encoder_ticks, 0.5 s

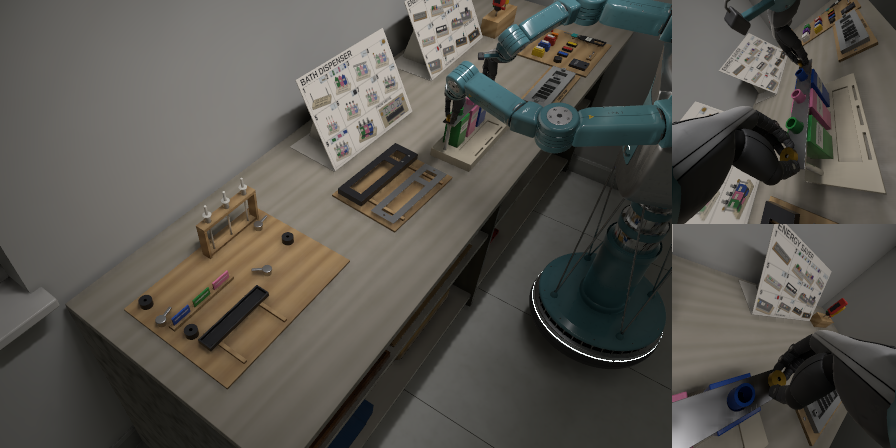R joints 101 6 -103 67 -111 102 -54, 591 -112 155, 0 0 -100, 39 -92 0, 17, tips 14 31 124, 24 64 125, 7 62 125. L joints 87 24 -73 53 99 -65 -43, 643 133 155, 0 0 -100, -42 91 0, 17, tips 16 -31 124, 24 -63 125, 6 -64 125. Torso joints 286. Base. Camera 378 1563 1139, 29 -64 -72, -91 -42 1
3202,2118,880,2808,780,3213,1434,17,14,31,124,24,64,125,7,62,125,3040,2321,1220,2655,3171,1305,1562,17,16,-31,124,24,-63,125,6,-64,125,286,0,0,2048

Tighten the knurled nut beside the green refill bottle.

3225,2194,861,2951,730,3115,1312,24,14,27,124,24,67,125,6,66,125,3059,2395,1135,2873,2934,1415,2105,24,15,-28,124,24,-67,125,6,-67,125,286,0,0,2048
